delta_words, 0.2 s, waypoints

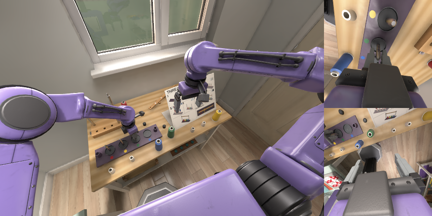R 112 353 317, 0 100 0, 95 0 31, 94. L -173 612 312, 1 100 0, -58 0 82, 22. Base. Camera 698, 0 76 65, 100 0 0

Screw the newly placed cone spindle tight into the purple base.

R right 0 L left 1 tipaway 1 ccw 12 B500500500
